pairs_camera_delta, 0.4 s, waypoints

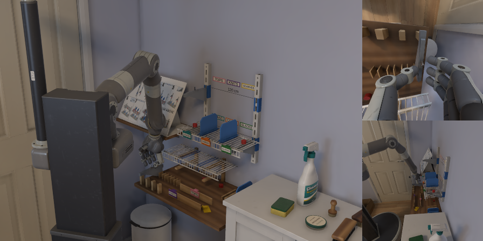R -152 224 2410, -9 80 59, -70 -47 54, 18, tips 0 -22 175, 30 20 178, 0 20 178, -30 20 178. Base. Camera 1131, 0 -94 -34

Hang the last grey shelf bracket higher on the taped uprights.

position x=+0 y=+32 z=+13 rotation rx=+0.1 ry=+0.0 rz=+0.0 grip=-1 thumb thumb_x=+0 thumb_y=+0 thumb_z=+0 index index_x=+0 index_y=+0 index_z=+0 middle middle_x=+0 middle_y=+0 middle_z=+0 ring ring_x=+0 ring_y=+0 ring_z=+0 | base forward=+0 left=+0 turn_left=+0.0
